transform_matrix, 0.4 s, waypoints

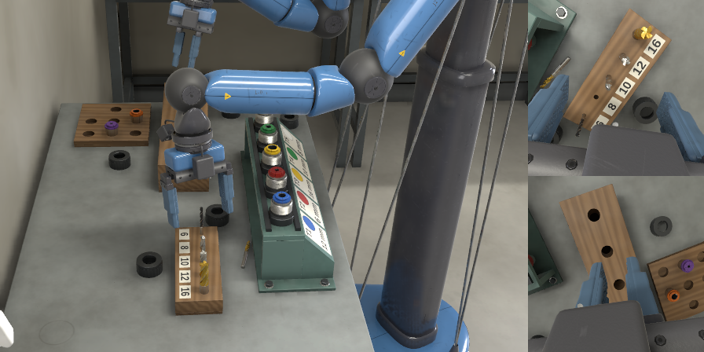R 426 -256 253, 30 17 -94, 81 -56 16, 23. L 575 133 153, 1 23 -97, 100 -2 1, 94. Base. Camera 1051 1127 947, -44 -72 -54, -87 50 4
right matrix: 0.502 0.810 0.303 0.426 0.807 -0.565 0.171 -0.256 0.309 0.159 -0.938 0.253; gripper: 0.023
left matrix: 0.022 1.000 0.011 0.575 0.972 -0.024 0.232 0.133 0.232 0.005 -0.973 0.153; gripper: 0.094
base: 0.000 0.000 0.000

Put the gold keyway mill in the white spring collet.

right matrix: 0.502 0.810 0.304 0.425 0.807 -0.565 0.170 -0.256 0.309 0.160 -0.937 0.253
left matrix: -0.255 0.965 -0.058 0.547 0.942 0.262 0.210 0.125 0.218 -0.001 -0.976 0.176; gripper: 0.091
